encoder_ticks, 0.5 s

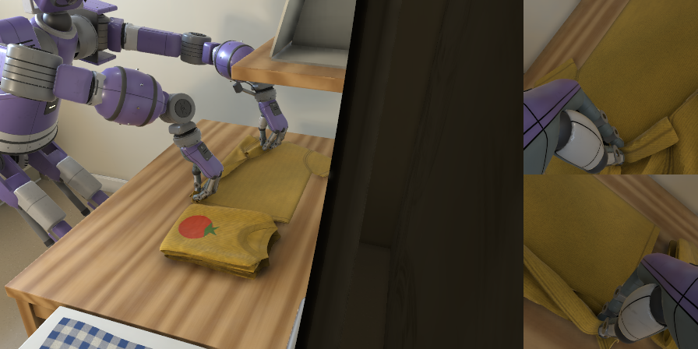R joints -44 143 59 91 81 -55 59, 585 -157 27, -28 0 -96, 96 0 -28, 0, tips 15 41 125, 22 51 126, 5 51 126, -12 47 122. L joints 113 26 -81 59 77 -69 7, 666 140 35, -25 13 -96, -86 41 28, 0, tips 15 -38 125, 21 -52 126, 5 -50 125, -12 -47 122. Torso joints 323. Base. Camera 980 -996 592, -24 84 -49, 96 29 3
1546,3679,2723,3088,2973,1423,2724,0,15,41,125,22,51,126,5,51,126,-12,47,122,3334,2341,1131,2719,2922,1264,2131,0,15,-38,125,21,-52,126,5,-50,125,-12,-47,122,323,0,0,2048

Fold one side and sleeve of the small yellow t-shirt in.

1540,3684,2724,3078,2980,1423,2716,0,20,80,103,18,27,114,5,39,119,-12,48,122,3325,2328,1131,2693,2923,1268,2115,0,20,-78,103,19,-27,114,5,-40,120,-12,-47,122,323,0,0,2048
